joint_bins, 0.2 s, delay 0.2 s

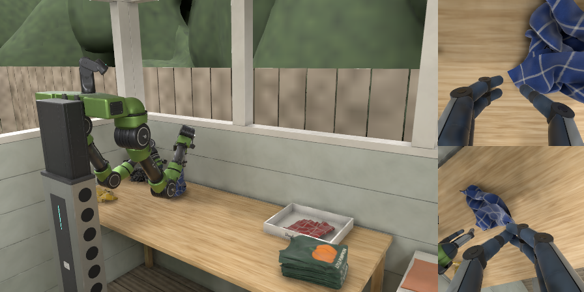R joints -12 27 113 39 -106 147, 556 -41 1025, 2 11 -99, -37 -92 -11, 0, tips 0 -5 146, 12 1 147, -12 3 148. L joints 3 20 97 45 -115 103, 562 172 882, 0 0 -100, -8 -100 0, 26, tips 0 22 145, 12 -21 147, -12 -21 147. Torso joints 578. Base. Camera -909 -1473 1659, 76 60 -25, 61 -79 -2

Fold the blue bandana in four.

125 128 126 126 131 128 0 128 128 128 128 128 128 128 128 128 134 129 115 147 130 119 53 128 128 128 128 128 128 128 128 128 128 128 128 128
